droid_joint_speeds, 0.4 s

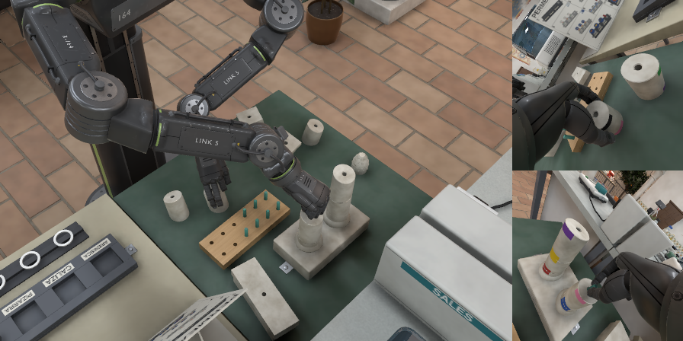R joints 82 24 -105 71 61 -38 47, 658 -77 155, 3 3 -100, 94 33 4, 0, tips 13 30 105, 14 48 106, 6 37 53, -8 36 47, -18 35 43. L joints 61 5 -111 94 10 -67 80, 415 -118 43, 18 6 -98, -81 58 -12, 54, tips 13 -5 105, 20 -73 106, 6 -72 106, -8 -34 56, -18 -33 50. Torso joints 754. Base. Camera 998 -637 1067, -42 48 -77, 76 66 0

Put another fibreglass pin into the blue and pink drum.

[0.00, 0.00, 0.00, 0.00, 0.00, 0.00, 0.00, 0.93, 0.000, -0.012, 0.000, -0.002, 0.015, 0.000, 0.000, 0.000, 0.003, 0.000, 0.000, 0.000, 0.000, 0.000, 0.000, 0.00, 0.00, 0.00, 0.00, 0.00, 0.00, 0.00, 0.45, 0.000, -0.008, 0.000, 0.000, 0.015, 0.000, 0.000, 0.018, 0.000, 0.000, 0.000, 0.000, 0.000, 0.000, 0.000, 0.000, 0.000, 0.000, 0.000]
